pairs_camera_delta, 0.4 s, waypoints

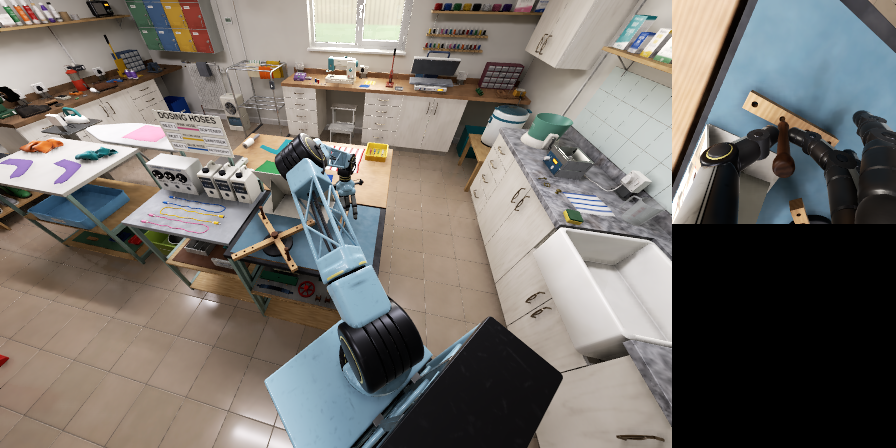R 49 -99 1258, 2 73 68, 26 66 -71, 8, tips 0 -18 175, 30 98 175, 0 14 177, -30 96 175. Base. Camera 947, 0 -68 -73

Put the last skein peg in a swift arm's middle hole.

position x=-12 y=+10 z=-65 grip=-8 thumb thumb_x=+0 thumb_y=+10 thumb_z=-4 index index_x=+0 index_y=-4 index_z=+1 middle middle_x=+0 middle_y=-16 middle_z=-7 ring ring_x=+0 ring_y=-1 ring_z=+0 | base forward=+0 left=+0 turn_left=+0.0
